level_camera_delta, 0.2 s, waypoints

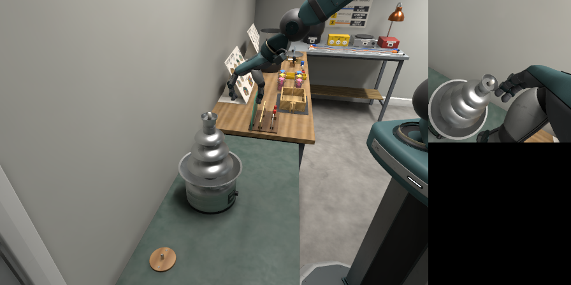R 94 338 760, 1 100 -1, -89 2 45, 62, tips 15 8 124, 24 85 125, 6 86 125. Base. Camera 785, 0 55 84, 100 1 0

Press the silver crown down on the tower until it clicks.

done
